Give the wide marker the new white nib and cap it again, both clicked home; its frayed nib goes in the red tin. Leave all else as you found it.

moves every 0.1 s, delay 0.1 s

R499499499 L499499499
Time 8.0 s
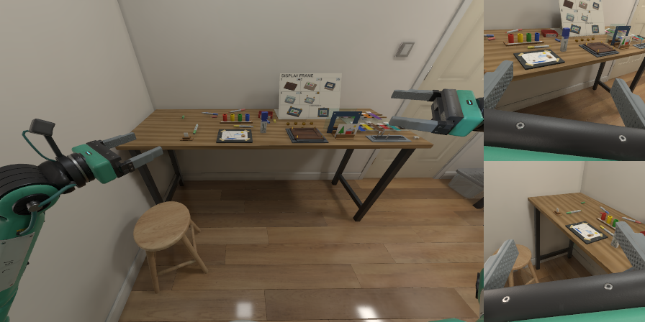C537 R597531353415507553549472582110e646605273 L441553345556508583583503444110e367619255 E494537

E510502
E536507
E569513
E597519
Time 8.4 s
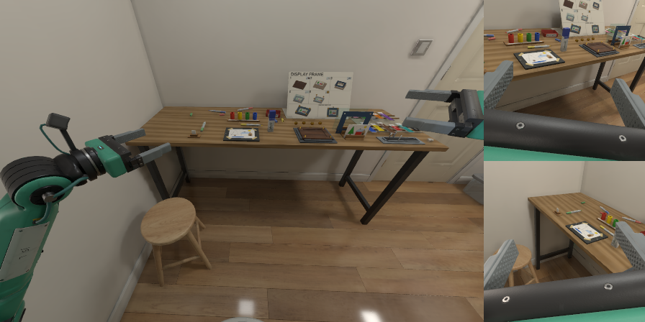C538 R611531341422507563559472576110e651605256 L455553352565508575575503434110e371618272 E501539

E608521
E598519
E569513
hold
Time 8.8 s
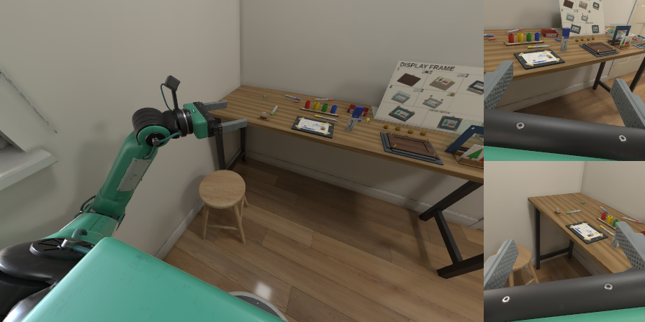C543 R645529294452507587583472548110e650603200 L505551362589508545545503411110e397617320 E523543

hold
R499499499
hold
hold
hold
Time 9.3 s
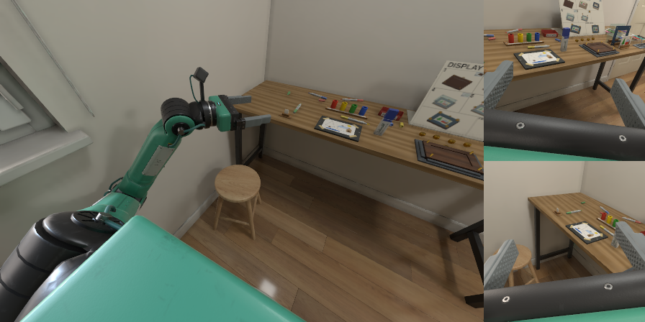C543 R650529281459507591587472541110e647603187 L516551361592508537537503407110e405616329 E528544

hold
B503499498
B510498494
B520497489
L501501501 B530495484
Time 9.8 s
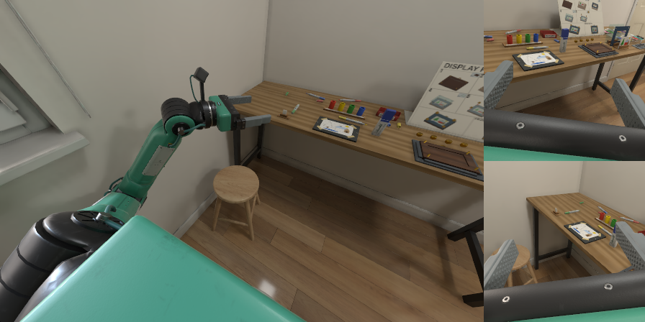C543 R650528282460507591587472541110e647603188 L516551361592508537537503407110e404616328 E528544

B538493479
B546491475
B552489471
B558488467
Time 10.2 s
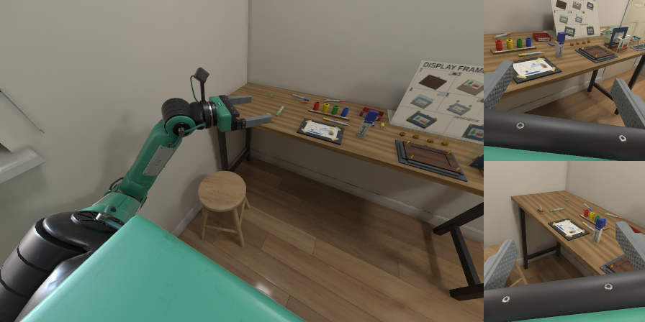C543 R650529282460507591587472541110e645603187 L517551361592508537537503407110e402617326 E528544

B562487465
B565486464
B568486462
B568486461
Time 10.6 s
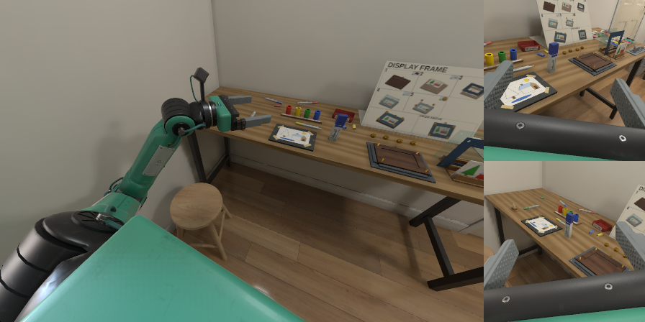C543 R650529281460507591587472541110e647603188 L516551361592508537537503407110e405616329 E528544

B566486463
B564487464
B560488466
B555489469
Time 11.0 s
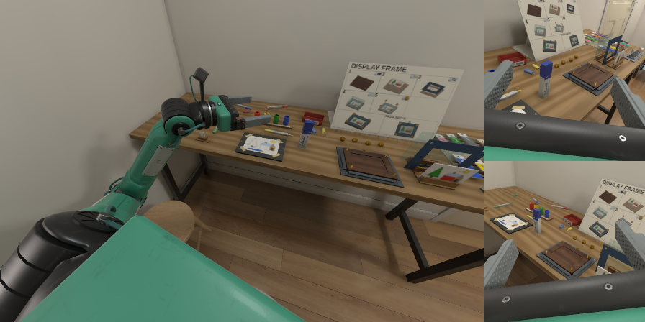C543 R650529281459507591587472541110e645603187 L516551361592508537537503407110e401616325 E528544

B549490473
B542492477
B534493481
B524495486
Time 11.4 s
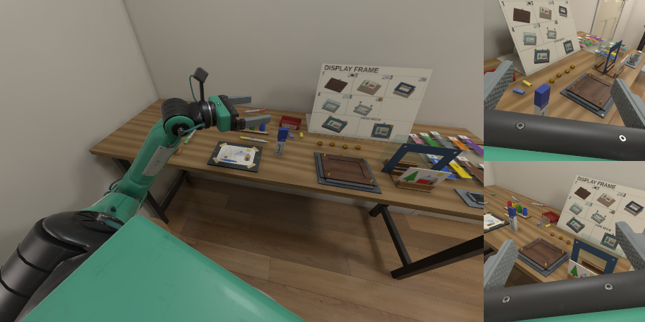C544 R650529281459507591587472541110e646603187 L516551361592508537537503407110e404616328 E528544

R498498498 B514497492
B506499497
hold
hold
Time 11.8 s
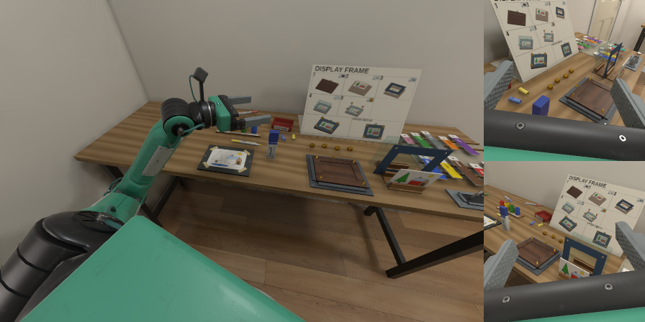C543 R650529281459507591587472541110e646603187 L516551361592508537537503407110e404616329 E528544

hold
hold
R499497500 L499497500
R498491499e500492500 L499492499e500493500
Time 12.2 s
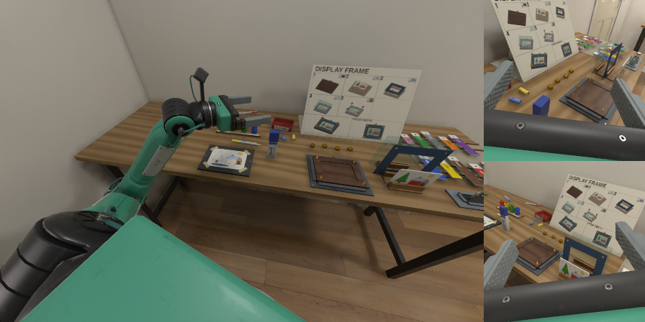C543 R650529281459507591587472541110e646603187 L516551361592508537537503407110e405616329 E528544

R499484499e500485500 L499485499e500485499
R499478498e500479500 L499479499e500480500
R499474499e502476501 L499474499e502477504
R499474500e502476501 L499474499e502477504
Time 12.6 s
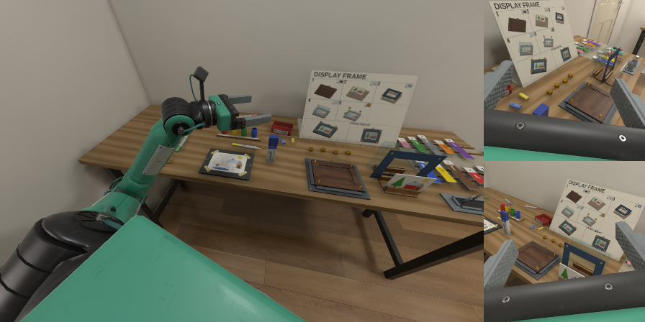C543 R650527281459507591587472541110e647602187 L516550361592508537537503407110e405616330 E528544

R499477500e501477500 L499477500e501478501
R499477499e500478500 L499477499e501479500
R499478499e500479500 L498478499e500479500
R499479499e500480500 L498479499e500480500
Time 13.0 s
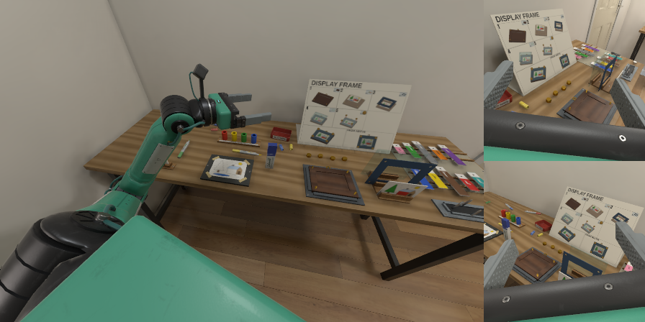C543 R650527281459507591587472541110e647601187 L516549361592508537537503407110e405615330 E528544

R499480499e500481501 L499480500e500481499
R499478499e500479501 L499478500e501479500
R498478499e500479500 L499479499e501479500
R498479499e500480500 L499479499e500480500
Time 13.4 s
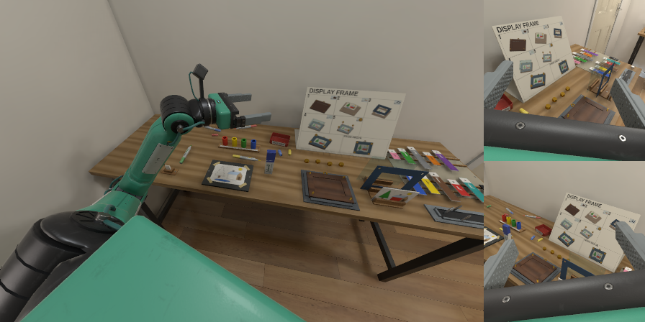C543 R650527281459507591587472541110e647603187 L516549361592508537537503407110e405616330 E528544

R499483499e498483501 L499483499e500482497
R499489499e497488501 L499489499e499487495
hold
hold
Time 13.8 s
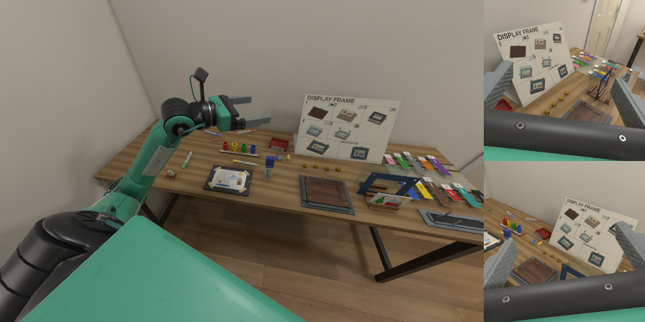C543 R650529281459507591587472541110e647603187 L516551361592508537537503407110e405617329 E528544

hold
L499498500
hold
R495500502500499500460 L499500499500501501460
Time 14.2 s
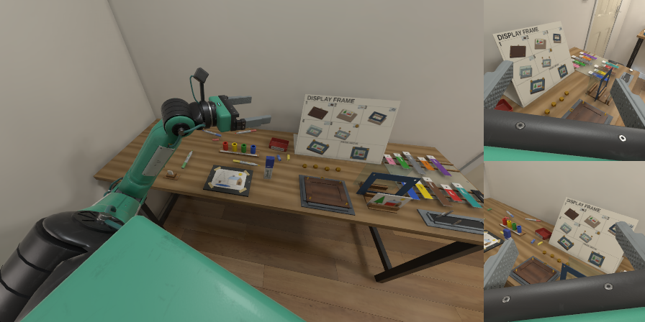C543 R650529281459507591587472541110e646603187 L516551361592508537537503407110e405616329 E528544

R487507510499497499460 L499502500499503505460
R477515518497494499460 L500505501498505509460
R468521524496492499463 L502509501498508512462
R464524528496491499500 L502510501497509514500
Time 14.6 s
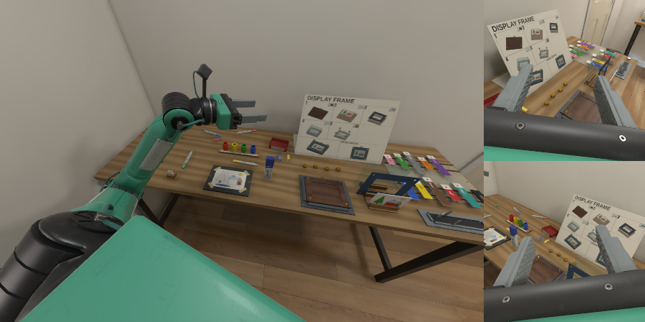C543 R641535288453511587583473548049e646604190 L517554361593520530530505405047e402610333 E528544

R462526530495490498500 L501510501497509515500
R462526529495490498500 L500510501497509516500
R461527529495490499500 L500510501497510516500
R462527529496490499500e497508528 L500510501497510515500
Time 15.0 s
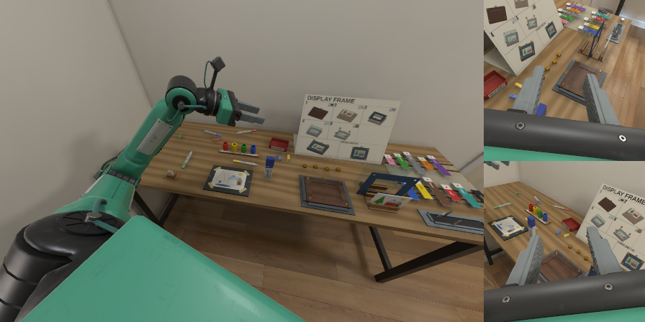C543 R625547301441518578575476562050e646606197 L518558362589542516515505401045e402599340 E528544

R463526529496490498500e496509531 L500510501497509515500
R463526529495490498500 L500509501497509515500
R463526529495490498500 L500509501497510516500
R463526529495490499500 L500509501497510516500
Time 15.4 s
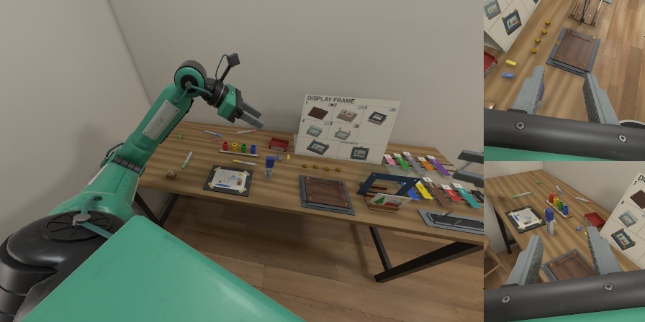C543 R610558314430525567564478574050e645609210 L518563363579562501500502400045e408592346 E528544

R463526528495490499500 L499509501497509515500
R463527528496490498500 L498510501498509515500
R464526528496490498500 L497511501498509516500
R464526529495490499500 L494516503499507516500
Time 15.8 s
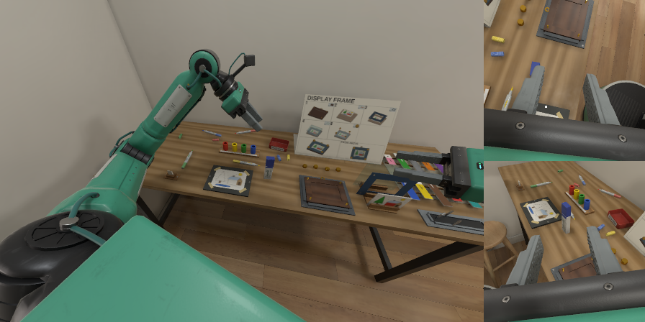C543 R594570327421530554551483584050e640612225 L517568364562578489486497401045e415586352 E528544

R464526529495491499500 L488526505502502517500
R463526529495491498500 L485537508504499516500e490492499
R464525529496491498500 L487544511505497514500e485496496
R465526529496490498500 L496547514505497510500
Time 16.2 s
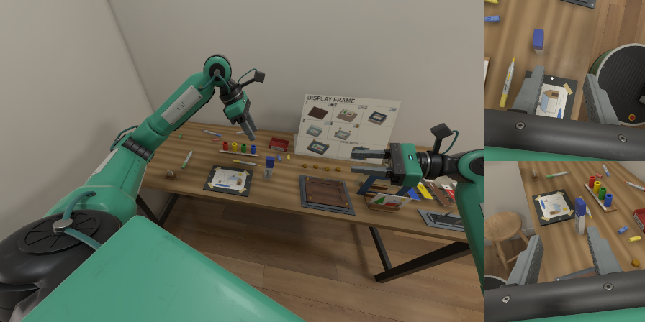C544 R581580338416535542540488591050e635613237 L513580367544589491486497401045e414584352 E528544

R465526528495490498500 L511544516503498506500
R466526529495491498500 L523541517
R466526529496491498500 L527536516
R466526528496491499500 L524531513501499500500
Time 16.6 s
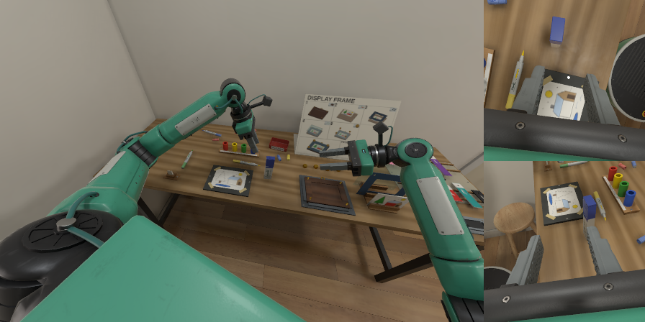C544 R564593353411540524524494597050e623613257 L520601375537593495488499401045e418589352 E528544

R467526527496491499500 L516520508
R470530527496492498500 L509510503
R474534527498495498500 L504504500
R479539525499497499500
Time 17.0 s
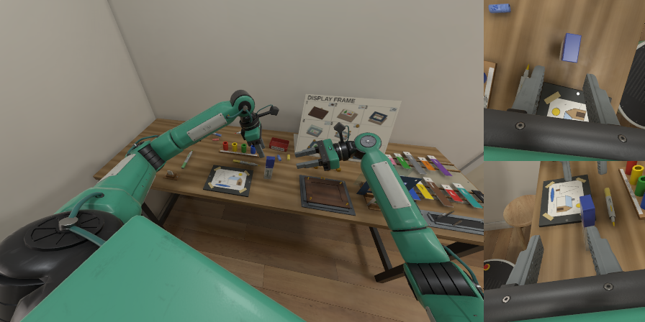C544 R552605364410542512513499599050e614611268 L524608377537593496489500401045e422592352 E528544

R484540523
R488536519
R492526512
R496514506
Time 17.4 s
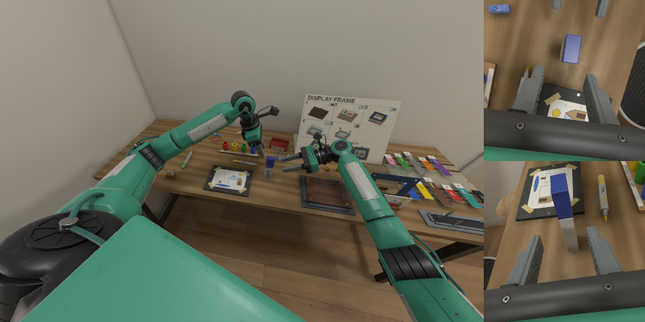C544 R545622374410542510511500599050e602611276 L524608377537593496489500401045e422592351 E528544

R498505502
hold
hold
hold
hold
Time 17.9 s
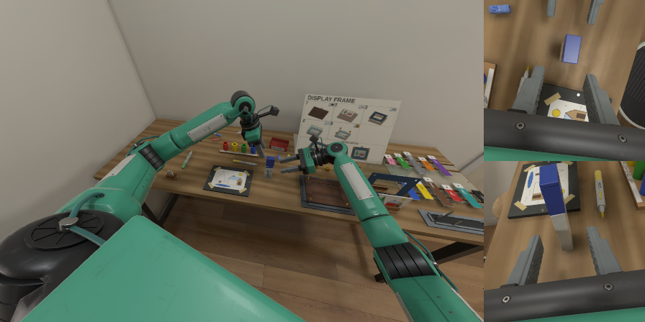C544 R545623375410542510511500599050e601611277 L524608377537593496489500401045e422592352 E528544

R501498498
R501497497 L501498498
hold
R501498498
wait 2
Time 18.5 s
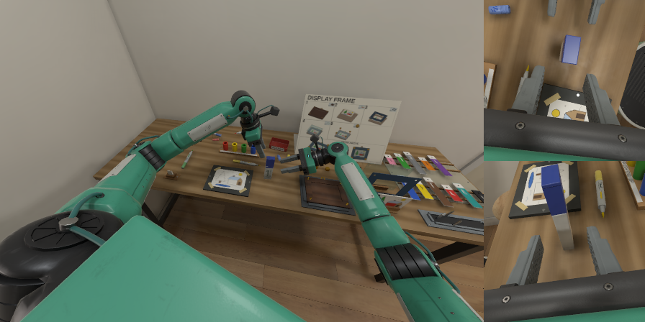C544 R545623374410542510511500599050e601612276 L525608377537593496489500401045e422592352 E528544

R488503499500499500500 L509504496
R475508500 L518511494500499500500
R470511500500499500500 L521517494
R472510501500499500500 L518519494500499500500
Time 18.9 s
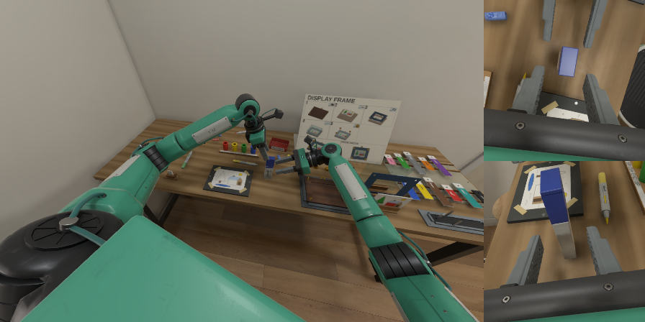C544 R537626375410542509510500600050e597613278 L530612376537593496490500401045e427594352 E528544

R476509501 L511519496
R479508500 L505517497
R488505499 L501510498
hold
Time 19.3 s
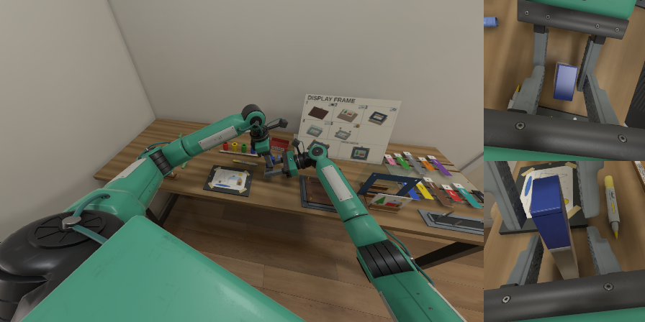C544 R528630376410542508509500600050e592614279 L533619375537593496490500400045e428597351 E528544

hold
R501499498500500500460 L501499499500500500460
R501499499500500500460 L501499499500500500460
R500499499500500500460 L500499499500500500466
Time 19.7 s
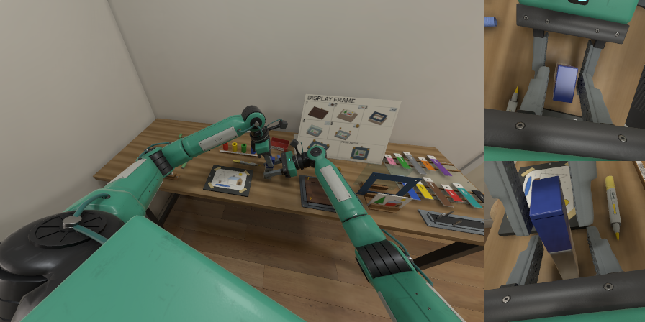C544 R528630376410542509509500600028e591614279 L533620375537593496490500400019e428597351 E528544

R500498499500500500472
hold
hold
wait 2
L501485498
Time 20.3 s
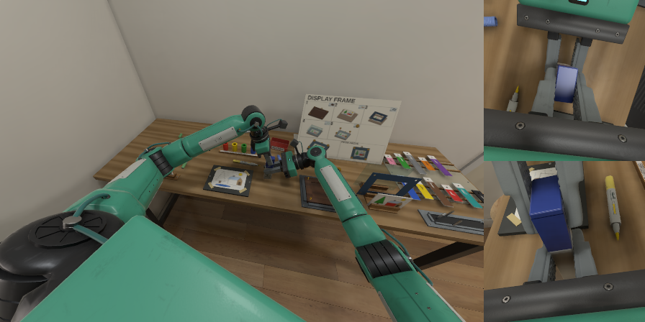C544 R528630376410542509509500600018e591614279 L533619375537593496490500400019e428597351 E528544

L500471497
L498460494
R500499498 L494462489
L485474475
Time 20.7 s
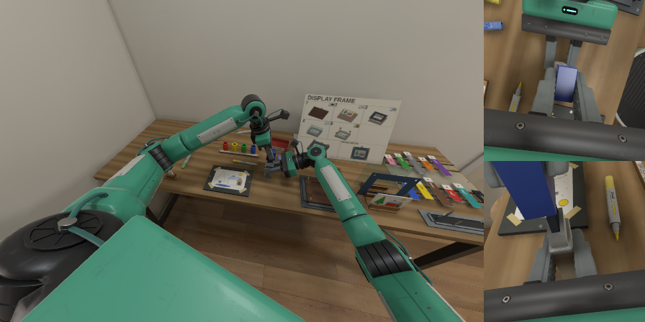C544 R528630376410542508509500600018e591614279 L532606373537593496490500400019e429592353 E528544

L477491461
L474508456
L477521460500500500500
L485536473
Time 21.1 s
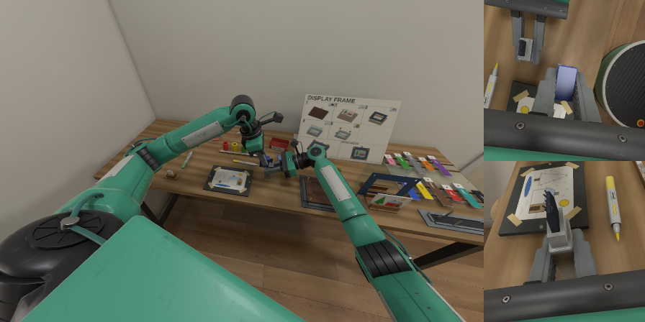C544 R528630376410542508509500600018e592614279 L524606358538593497490500400019e420592351 E528544

L493548486
L499554495
L500553499
L500544499
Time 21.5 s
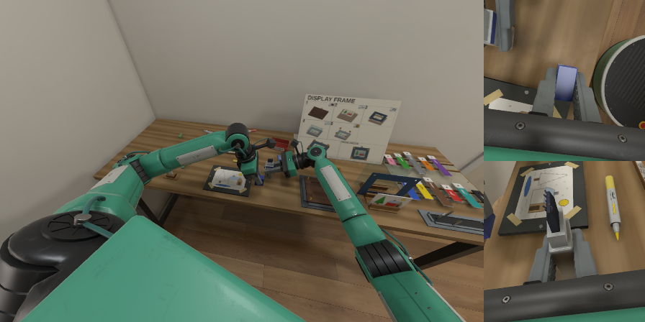C544 R528630376410542508510500600018e592614279 L521629353538593496490500400019e411601342 E528544

L500534499
L500522499
L500514499500500500516
L501505499
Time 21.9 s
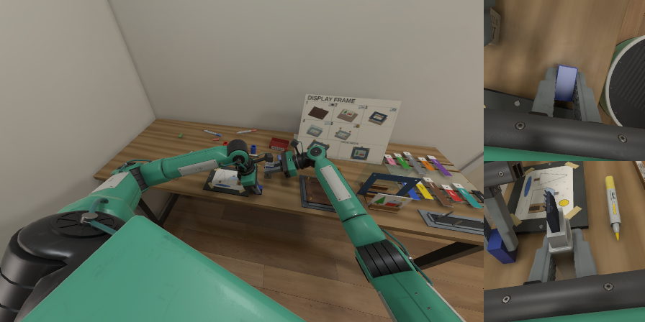C544 R528630376410542509509500600018e592614279 L521640353538592496490500400022e409605340 E528544

L501504499
hold
hold
hold
L500484498
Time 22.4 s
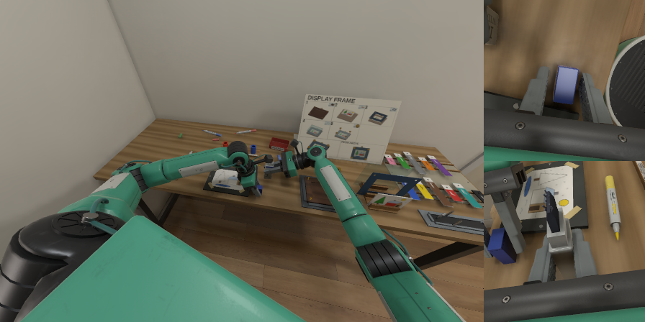C544 R528630376410542508509500600018e592614279 L521641353538593496490500400035e409605339 E528544

L500469498
L500456499
L501449499
L503445502
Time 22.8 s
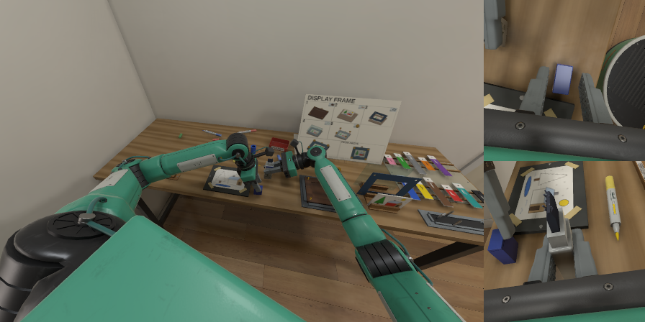C544 R528630376410542508509500600018e592614279 L520630353538593496490500400035e410602342 E528544

L506447507500500500490
L513460521e526488516
L521475534e533493515
L525489540
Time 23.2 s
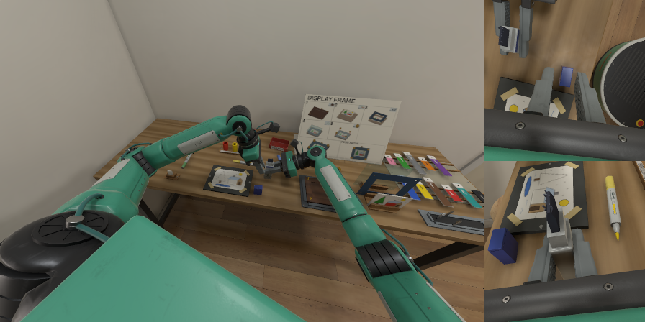C544 R528630376410542509509500600018e592614279 L523609358538593496491500400025e418594349 E528544

L523500538
L515511526
L508518512
L503521504
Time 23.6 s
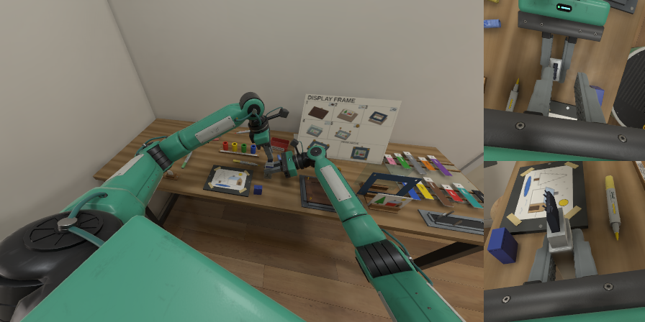C544 R528630376410542508509500600018e591614279 L532610374537593496490499400025e428594352 E528544

L501520500
L500513499
hold
hold
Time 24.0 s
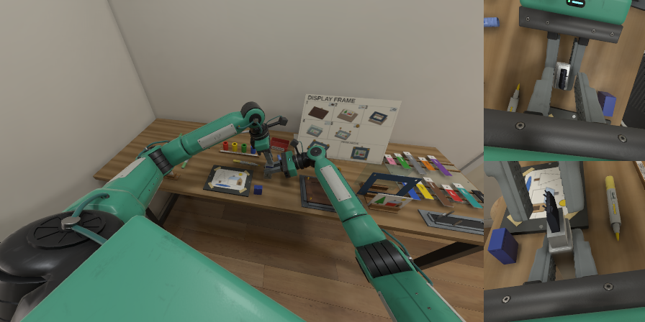C544 R528630376410542508509500600018e592614279 L533616375538593496490500400025e428596351 E528544

L501499498500500500476
hold
hold
L500499498
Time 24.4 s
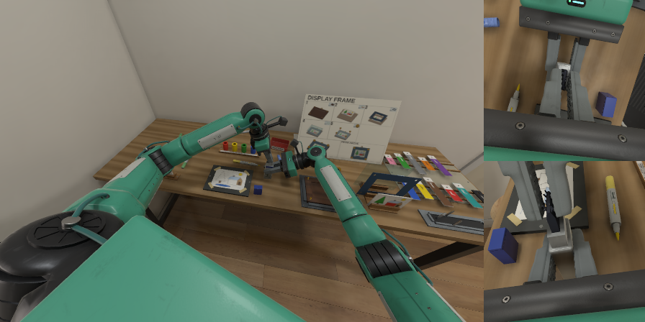C544 R528630376410542508509500600018e592614279 L533617375538593496491500400005e428596351 E528544

hold
hold
L500486498
L500474496
L498470484
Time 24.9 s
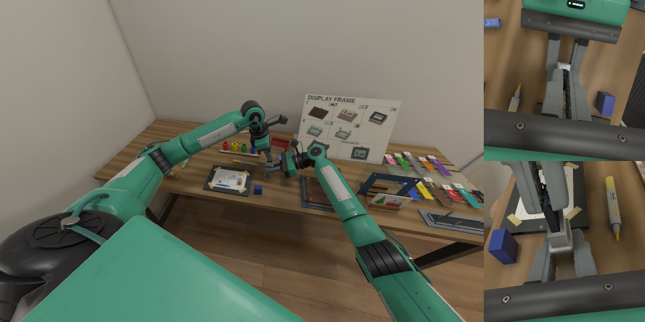C544 R528630376410542509509500600018e592614279 L533613375538593496491500400005e428596352 E528544

L495476470
L493487458
L493498453501500501500
L498506469502498501500
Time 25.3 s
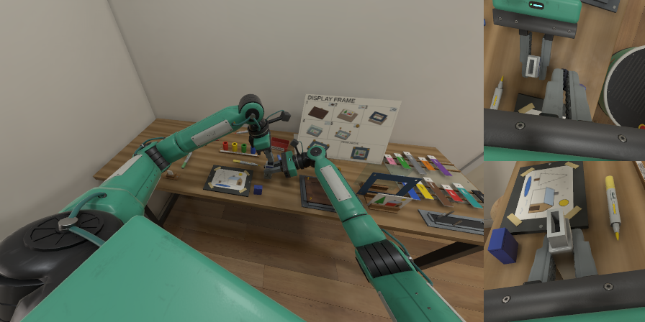C544 R528630376410542508509500600018e592614279 L530606359537593497491501400005e426593352 E528544

L506508493503496500500
L513507520503495500500
L516504541503495500500
L517503551504496500500
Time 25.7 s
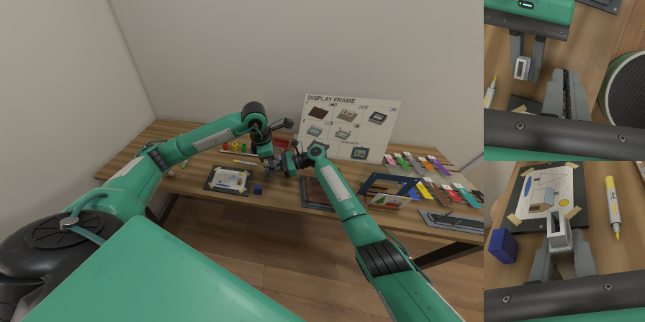C544 R528630376410542509510500600018e591614279 L534609365537593503497505400005e429594353 E528544

L517503552504496500500
L516502552504495500500
L516502552505495500500e525496505
L517502552505495500500
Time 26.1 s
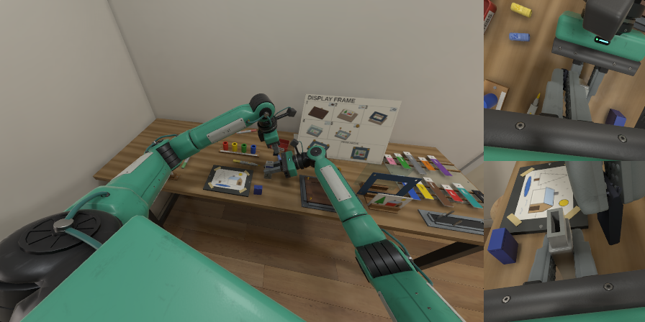C544 R528630376410542508510500600018e591614279 L540610385536593509503509400005e435592355 E528544

L517503551504495500500
L517503552504495499500
L516503552505495499500
L516505552505495500500
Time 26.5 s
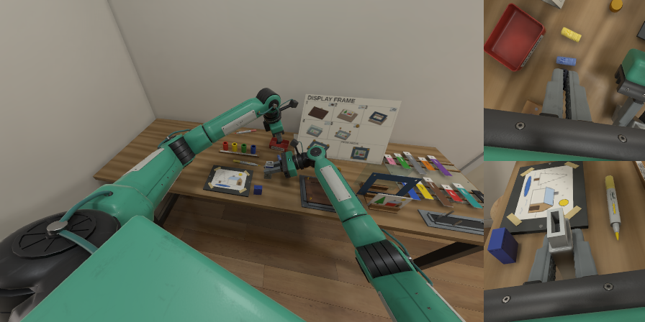C544 R528630376410542509510500600018e591614279 L548613410535592518510515402005e450588357 E528544

L516509550505496500500
L515520542504496500500
L511531533503497500500
L506533519503498500500
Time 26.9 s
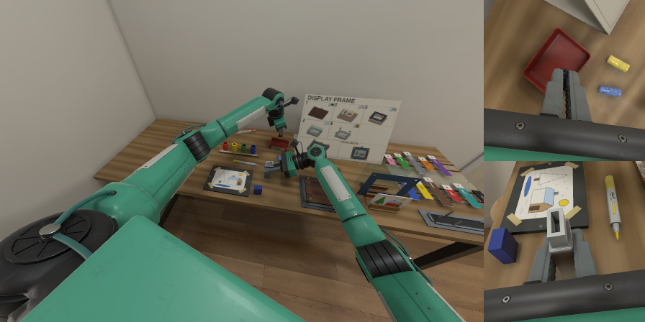C544 R528630376410542509510500600018e591614279 L554621429534591523515519403005e463585357 E528544

L502528507
L500515501
hold
hold
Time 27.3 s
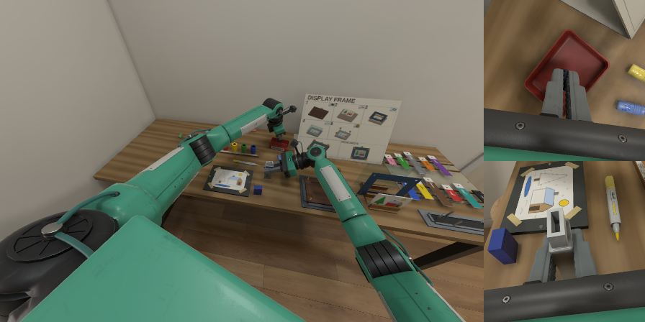C544 R528630375410542508509500600018e591614279 L554629431534591525516521404005e465587356 E528544

L501506499
L501514499
L500517499
L499515500500500500521
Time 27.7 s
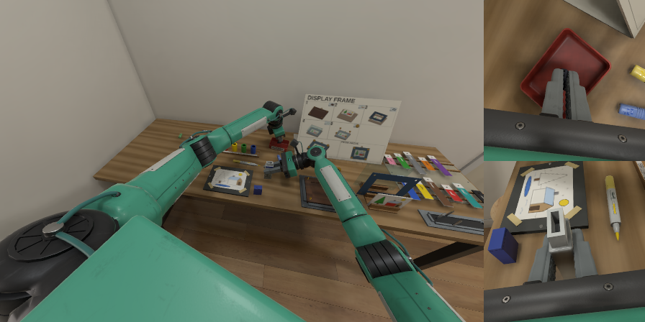C544 R528630376410542508509500600018e591614279 L555633432534591525516521404005e466588356 E528544

L500508499
hold
hold
L499499499
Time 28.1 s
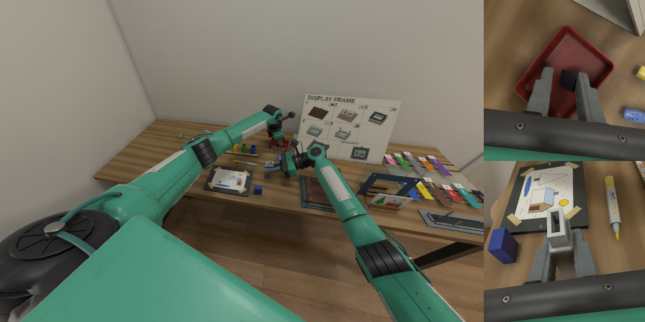C544 R528630376410542508509500600018e591614279 L555636432534591525516521403026e466590355 E528544

hold
hold
hold
L500484498
